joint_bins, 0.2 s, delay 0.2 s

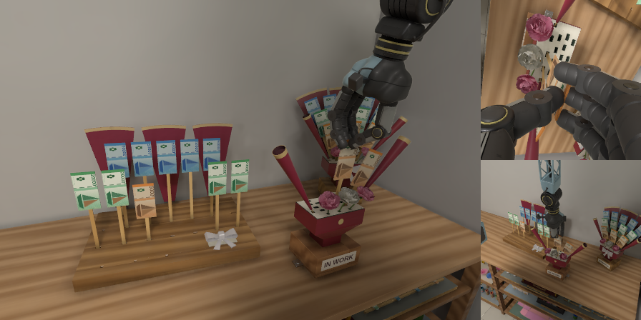R joints 48 42 18 128 61 -4 -104, 558 -263 349, 28 -2 -96, 95 14 27, 0, tips 0 -8 174, 30 1 175, 0 12 178, -30 5 177. Torso joints 822. Base. Camera 188 232 490, 82 -47 -33, -49 -87 3

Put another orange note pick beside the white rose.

131 131 131 128 126 126 129 0 128 128 128 128 128 128 128 127 127 128 128 128 128 128 128 128
